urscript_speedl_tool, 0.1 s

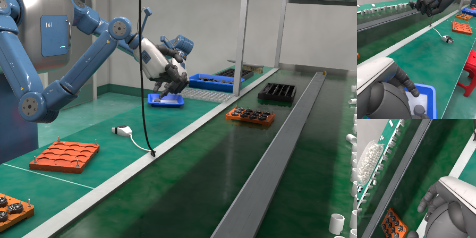R 33 228 1438, 77 30 56, 27 65 -71, 28, tips 23 32 155, 23 101 156, 9 62 105, -14 57 94, -31 56 85. L -69 387 1726, -58 80 -17, -46 -15 88, 26, tips 21 -33 176, 22 -99 178, 9 -61 105, -14 -57 94, -30 -56 84. Camera 1196, 1 28 96, 100 -5 0

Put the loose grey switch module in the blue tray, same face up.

speedl(in_tool([0.000, 0.000, -0.001, 0.00, 0.00, 0.00]), a=5) # right
rq_move(202) # right
set_thumb([0.000, 0.000, 0.000]) # right
set_index([0.000, 0.000, 0.000]) # right
set_middle([0.000, 0.000, 0.000]) # right
set_ring([0.000, 0.000, 0.000]) # right
set_little([0.000, 0.000, 0.000]) # right
speedl(in_tool([-0.018, -0.009, 0.044, 0.39, 0.14, -0.28]), a=5) # left
rq_move(206) # left
set_thumb([0.000, 0.000, 0.000]) # left
set_index([0.000, 0.000, 0.000]) # left
set_middle([0.000, 0.000, 0.000]) # left
set_ring([0.000, 0.000, 0.000]) # left
set_little([0.000, 0.000, 0.000]) # left
